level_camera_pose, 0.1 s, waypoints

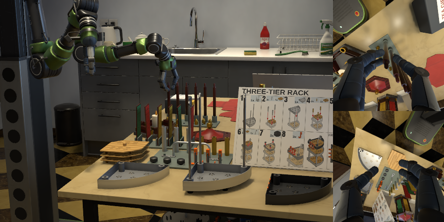R -276 279 1880, 0 100 0, -22 0 98, 45, tips 0 -31 145, 12 31 147, -12 31 147. L 3 470 2542, 4 100 4, 79 -6 61, 18, tips 0 18 146, 12 -17 146, -12 -17 147. Base. Camera 639, -1 22 97, 100 2 0
R431570720500600500478500598045t500500500i500500500m500500500 L501618885504600504579494561018t500500500i500500500m500500500 B500500500

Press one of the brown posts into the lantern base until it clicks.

R431570720500600500478500598044i500500499m500500499 L501627885505600503579494561018m500499500
